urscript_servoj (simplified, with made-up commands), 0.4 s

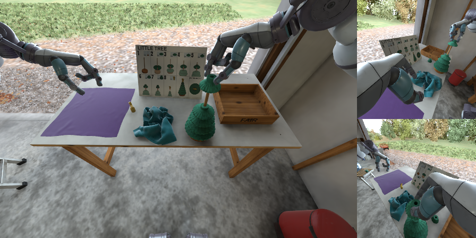R joints 106 65 -62 126 98 -60 41, 581 -114 338, -24 44 -86, 87 49 1, 14, tips 22 33 153, 23 80 155, 9 56 79. L joints 76 71 -37 97 124 -78 -7, 628 355 259, -42 -48 -77, -75 66 1, 31, tips 21 -22 153, 22 -94 155, 9 -54 93. Torso joints 419. Base. Head 0 52. Camera 218 0 564, 62 0 -78, 0 -100 0
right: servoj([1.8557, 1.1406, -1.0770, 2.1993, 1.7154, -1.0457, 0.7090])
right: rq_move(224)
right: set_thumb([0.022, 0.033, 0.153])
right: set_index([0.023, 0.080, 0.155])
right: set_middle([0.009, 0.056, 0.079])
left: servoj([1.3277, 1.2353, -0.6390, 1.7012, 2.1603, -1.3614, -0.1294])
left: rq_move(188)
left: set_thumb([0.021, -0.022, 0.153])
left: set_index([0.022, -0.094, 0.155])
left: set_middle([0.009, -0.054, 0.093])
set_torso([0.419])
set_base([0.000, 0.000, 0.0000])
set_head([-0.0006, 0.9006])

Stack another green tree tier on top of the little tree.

right: servoj([1.7926, 1.1521, -1.0972, 2.2135, 1.6638, -0.9952, 0.6924])
right: rq_move(255)
right: set_thumb([0.023, 0.044, 0.151])
right: set_index([0.025, 0.070, 0.152])
left: set_thumb([0.022, -0.022, 0.153])
left: set_index([0.021, -0.094, 0.154])
